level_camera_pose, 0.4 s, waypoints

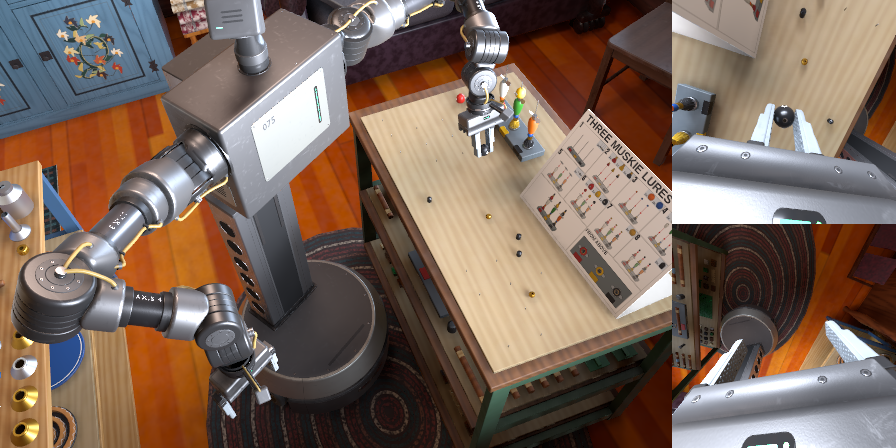R -266 1114 448, 0 100 0, -64 0 -77, 110. L 285 1188 1113, 12 96 -25, -90 0 -43, 27. Base. Camera 1355, -7 80 60, 100 9 0
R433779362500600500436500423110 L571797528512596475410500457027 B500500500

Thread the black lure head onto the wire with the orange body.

R433778362 L582791531519596480428500431022
